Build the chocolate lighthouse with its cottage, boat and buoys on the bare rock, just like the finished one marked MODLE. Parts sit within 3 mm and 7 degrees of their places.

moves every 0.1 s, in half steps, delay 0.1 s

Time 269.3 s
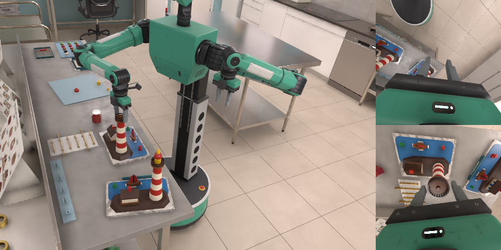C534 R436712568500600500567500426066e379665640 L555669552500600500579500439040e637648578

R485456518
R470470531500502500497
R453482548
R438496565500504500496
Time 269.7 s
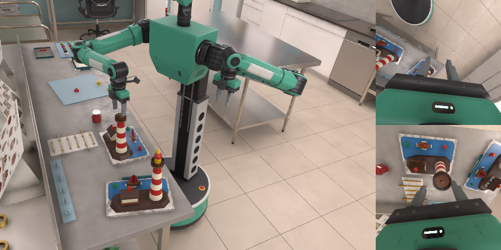C534 R433703571500600500567500425064e376661643 L555669552499600500579500439040e637648578

R431510576500504500500
R431516582500504500496
R433520584500504500500
R435522583500504500497
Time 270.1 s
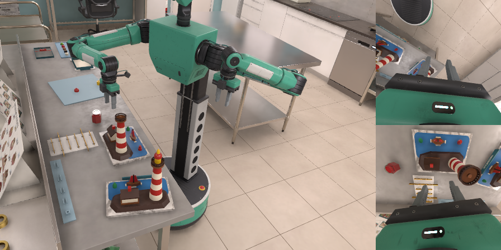C534 R419705586500600499564499424056e365662660 L555669552500600500579500439040e637649578

R435524583502504499500
R436524585502504499500
R438524586500504500500
R440522586
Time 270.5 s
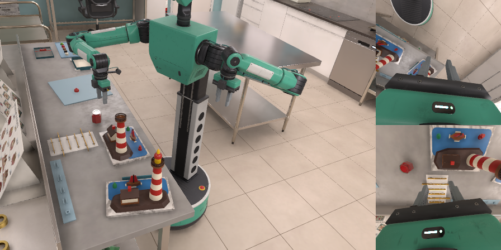C534 R405710604500600500562499422053e357664683 L555669552499600500579500439040e637649578

R441522589502504499500
R446522590502504499495
R451524592501504502500
R453524592501504502493
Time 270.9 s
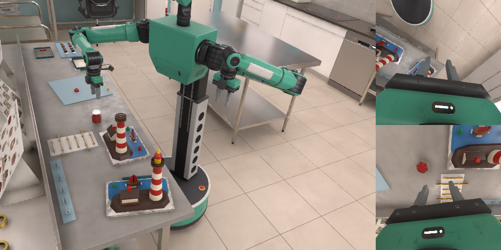C534 R392715624501600500560499420052e354664708 L555669552499600500579500439040e637649578

R456524595500504500500
R458524596500504500497
R461524597500504500500
R463526597500504500500
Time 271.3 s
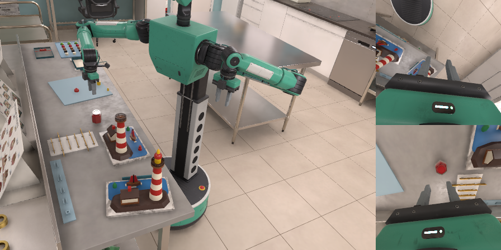C534 R383721644500600499558499418042e357660733 L555668552500600500579500439040e637649578

R463524597500504500500
R463524597502504499500
R466524600502504499500
R471524601500504500497
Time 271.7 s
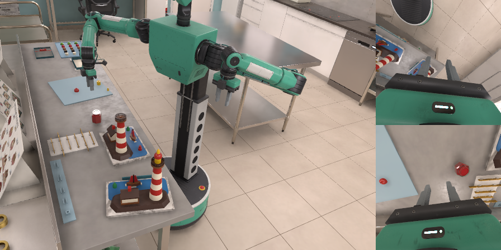C534 R374727666500600500555499417042e365653756 L555668552500600500579500439040e637648578

R474524599501504502500
R477524601501504502500
R482524603500504500500e559458562
R486522604500504500500
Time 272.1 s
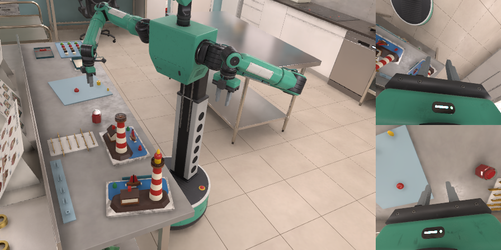C534 R368732688500600500553500415039e377641772 L555668552500600500579500439040e637648578

R490522602500504500500
R495524603502504499500
R495524603500504500500
R495524605500504500500e553460533
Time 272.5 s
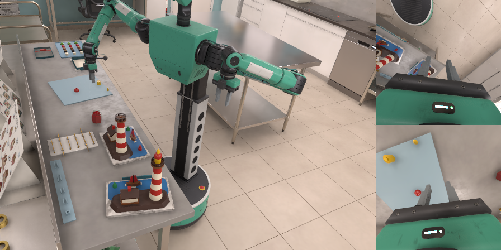C534 R366738710500600500550500413039e390632783 L555668552500600500579500439040e637648577

R495522605500504500500e549468526
R495522605500504500500e542470520
R495522603500504500500e537474515
R496522601500504500500e532480513
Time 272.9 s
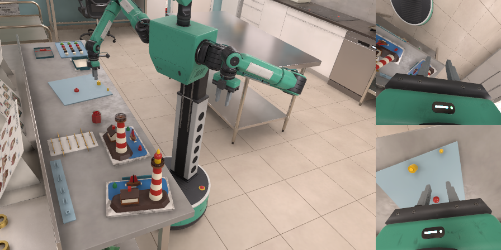C534 R365743733500600499547499412039e401624789 L555668552500600500579500439040e637648577

R497522585e522488509
R497520566502502499500
R498522539
R500524513
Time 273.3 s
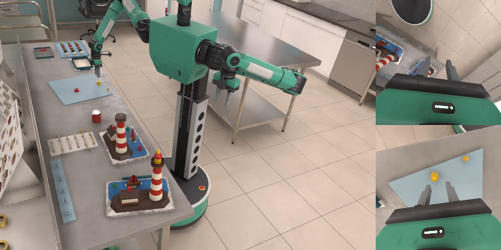C534 R364748752501600500546499411039e406621791 L555668552500600500579500439040e637648578

R501516502501500502500
hold
hold
hold
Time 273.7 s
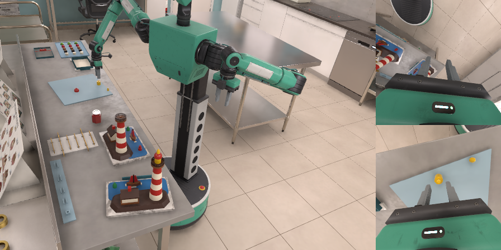C534 R364751754500600500545500411039e404622790 L555668552500600500579500439040e637648577

hold
hold
R502500499
R503500497
hold
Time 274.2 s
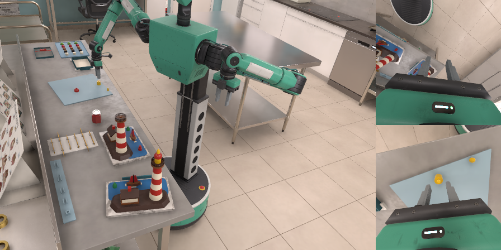C534 R364751754500600500545500411039e404622790 L555668552500600500579500439040e637648577

hold
hold
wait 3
R503516503
R503534503
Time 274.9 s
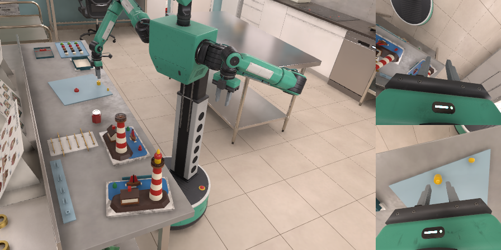C534 R364752753500600500545500411039e404622790 L555668552500600500579500439040e637648577

R501540502e476524491
R501538502e478526492
R503532501
R502522499
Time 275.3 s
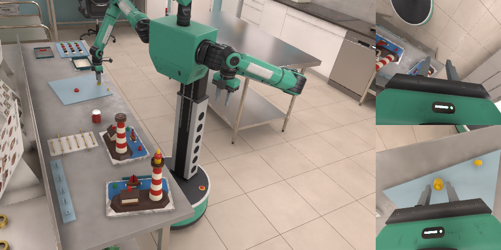C534 R365761754500600500545500411039e399627788 L555668552500600500579500439040e637648577

R503510501
hold
hold
R500498500500502500461
hold
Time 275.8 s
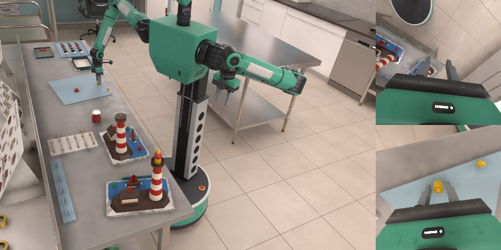C534 R365763754500600500545500411039e396628787 L555668552500600500579500439040e637648578

hold
hold
hold
hold
R502478499
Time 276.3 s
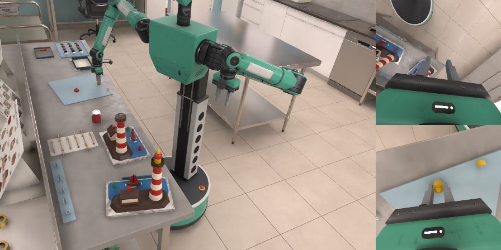C534 R364763754500600500545500410024e396628787 L555668552500600500579500439040e637648578

R503458495
R502454474500498500500
R500460449
R500460426500496500500
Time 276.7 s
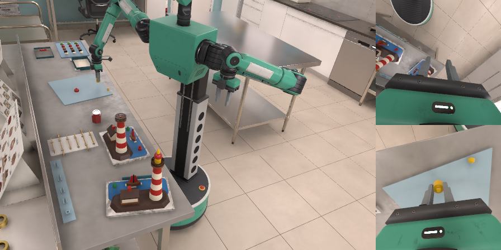C534 R364755749500600500545500411024e400625789 L555668552500600500579500439040e637648577

R499458410e491512497
R499458403500496500500e483520493
R500458401498496501500e475524487
R504458399498496501500e470526485
